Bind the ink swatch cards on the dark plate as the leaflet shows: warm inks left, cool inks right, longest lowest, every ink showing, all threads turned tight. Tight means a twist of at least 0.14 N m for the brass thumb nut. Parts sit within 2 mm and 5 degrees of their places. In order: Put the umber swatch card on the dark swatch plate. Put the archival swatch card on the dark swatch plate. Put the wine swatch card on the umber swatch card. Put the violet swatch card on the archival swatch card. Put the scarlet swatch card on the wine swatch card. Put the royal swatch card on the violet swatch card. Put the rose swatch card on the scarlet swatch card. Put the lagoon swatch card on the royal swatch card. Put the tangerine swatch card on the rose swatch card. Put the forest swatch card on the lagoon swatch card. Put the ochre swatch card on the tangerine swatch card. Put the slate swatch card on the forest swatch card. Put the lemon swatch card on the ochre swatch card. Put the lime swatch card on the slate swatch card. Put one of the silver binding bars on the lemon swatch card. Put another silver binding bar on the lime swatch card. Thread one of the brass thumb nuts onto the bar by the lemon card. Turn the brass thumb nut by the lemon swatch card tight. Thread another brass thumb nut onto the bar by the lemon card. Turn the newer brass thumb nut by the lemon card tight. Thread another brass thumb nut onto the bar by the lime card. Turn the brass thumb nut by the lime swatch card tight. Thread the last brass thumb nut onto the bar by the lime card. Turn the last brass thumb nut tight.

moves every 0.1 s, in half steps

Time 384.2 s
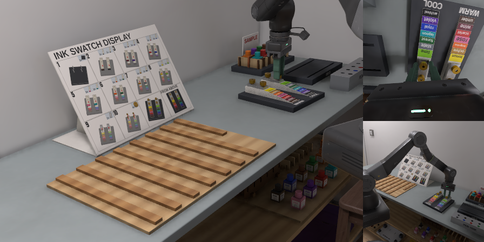C522 R580635661500600500459500409027e589514592

R500498498500390500500
R500498498500388500500
R500498498500388500500
R500498498500388500500
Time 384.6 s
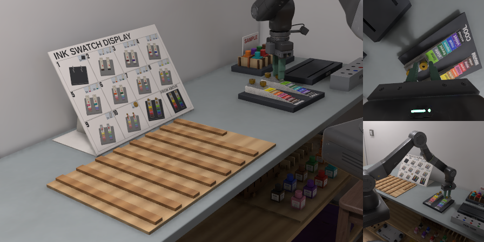C522 R580635661500600500539500408027e589514592

R500498498500388500500
R500498498500388500500
R500498498500390500500
R500498498500390500500
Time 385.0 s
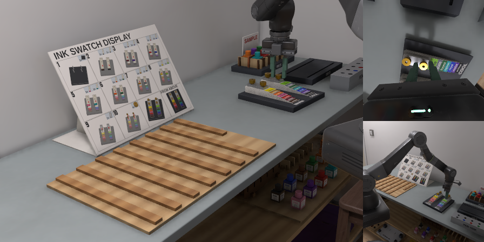C522 R580635661500600500595500467027e589514592

R500498498500388500500
R500498498500388500500
R500498498500388500500
R500500498500388500500
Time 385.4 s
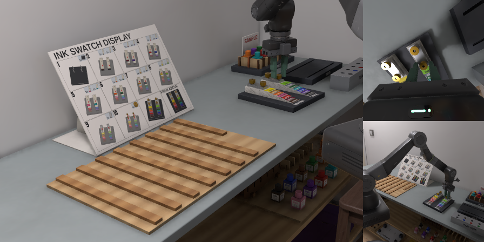C522 R580635661500600500592500539027e589514592

R500500498500390500500
R500498498500390500500
R500498498502388500500
R500498498502388500500
